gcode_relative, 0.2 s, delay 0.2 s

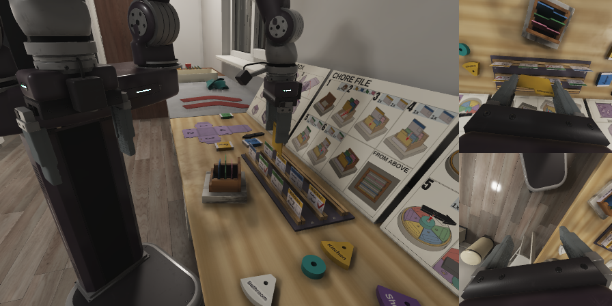R 322 -137 979, 0 0 -100, 0 100 0, 94. L 412 245 925, 1 1 -100, -72 69 0, 70. Base. Camera 665 -261 1140, -55 71 -44, 79 62 0

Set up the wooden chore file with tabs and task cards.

T1 G91 G1 X0.2 Y-0.3 Z-0.1
T2 G91 G1 X-35.2 Y-30.5 Z-0.7 A-0.1 B0.1 C-2.3 S64.3
